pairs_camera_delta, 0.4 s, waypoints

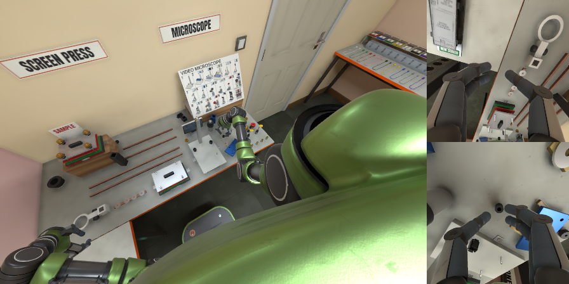R 72 -61 1016, 0 52 85, 96 23 -15, 23, tips 0 -21 146, 12 20 146, -12 20 146. L -525 390 572, 0 52 85, -66 -64 40, 24, tips 0 21 145, 12 -20 146, -12 -20 146. Base. Camera 879, 0 -52 -85

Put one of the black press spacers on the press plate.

R: position x=-1 y=+15 z=+23 rotation rx=-0.1 ry=-0.2 rz=-0.4 grip=+1 thumb thumb_x=+0 thumb_y=+0 thumb_z=+0 index index_x=+0 index_y=+0 index_z=+0 middle middle_x=+0 middle_y=+0 middle_z=+0 | L: grip=+1 thumb thumb_x=+0 thumb_y=+0 thumb_z=+0 index index_x=+0 index_y=+0 index_z=+0 middle middle_x=+0 middle_y=+0 middle_z=+0
